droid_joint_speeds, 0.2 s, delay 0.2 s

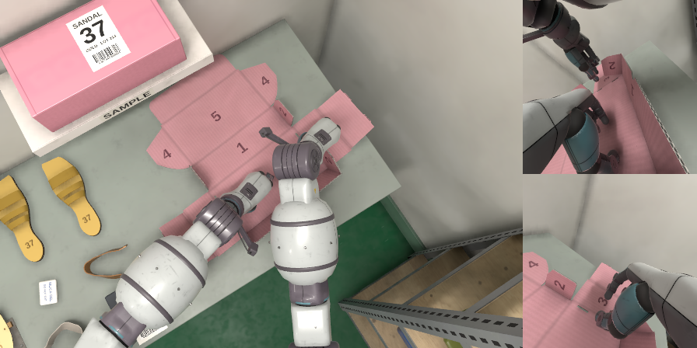R joints 28 21 20 81 -16 -82 54, 645 -676 69, 8 0 -100, 21 -98 1, 8, tips 36 37 151, 36 87 151, 8 44 91. L joints 66 -19 -92 46 51 -38 7, 613 -474 18, 13 2 -99, -39 92 -4, 37, tips 19 -19 146, 22 -98 150, 9 -55 93. Torso joints 569. Base. Camera 392 -375 1245, 21 -12 -97, -49 -87 0

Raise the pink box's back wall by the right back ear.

[0.45, 0.02, -0.26, -0.55, -0.08, 0.09, 0.07, 0.91, -0.009, -0.019, 0.008, -0.014, -0.015, 0.007, 0.000, 0.000, 0.000, 0.00, -0.01, 0.00, -0.02, 0.01, 0.00, -0.02, 0.68, 0.003, -0.005, -0.002, 0.000, -0.005, 0.000, 0.000, 0.000, 0.000, -0.001, 0.000, 0.000, 0.00]
